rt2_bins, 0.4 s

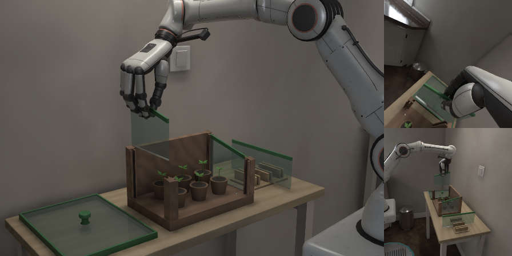R 675 193 313, -1 3 -100, 0 100 3, 1, tips 22 54 177, 29 77 178, 6 77 178, -18 74 173, -39 74 155. Base. Camera -300 971 575, 70 -67 -24, -69 -72 0

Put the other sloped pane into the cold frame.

0 128 128 120 128 128 128 255 128 128 128 128 128 128 128 128 128 128 128 128 128 128 128 128 128 128
